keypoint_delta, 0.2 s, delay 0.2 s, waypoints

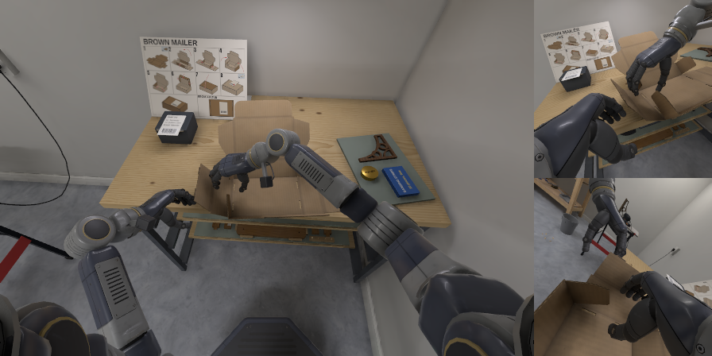R -115 568 408, -21 98 1, -98 -21 6, 59, tips 15 10 125, 21 84 125, 4 84 125, -12 84 122, -27 87 109. L -221 566 315, 48 87 13, -4 17 -98, 53, tips 15 -13 125, 21 -81 125, 4 -81 126, -12 -82 122, -28 -84 109. Base. Head 0 52. Camera 1473, 0 79 61, 100 0 0

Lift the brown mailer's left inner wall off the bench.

R481542500525495500531515499t500500500i500500500m500501501r500500500l500500500 L491522498508497498498499507t500500500i500500500m500500500r500500500l500501500 B500500500 E497498
